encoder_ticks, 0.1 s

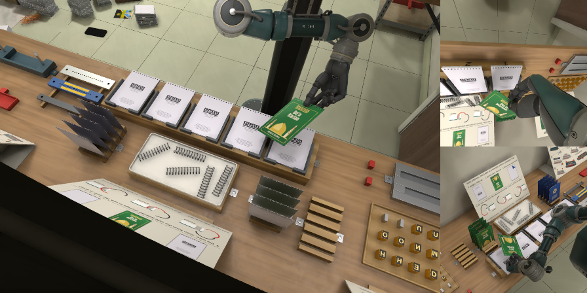R joints 48 -2 -104 103 4 -108 -36, 381 122 181, 88 -42 -20, 2 46 -89, 0, tips 15 42 124, 23 54 125, 6 53 125, -10 42 56, -22 41 51. Torso joints 864. Base. Camera 935 83 817, -46 -18 -87, -38 93 1
2599,2029,861,3223,2090,824,1636,0,15,42,124,23,54,125,6,53,125,-10,42,56,-22,41,51,864,0,0,2048

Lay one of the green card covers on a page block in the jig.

2591,2034,789,3221,2070,844,1515,0,16,54,119,22,48,123,5,48,122,-11,42,56,-21,41,51,864,0,0,2048
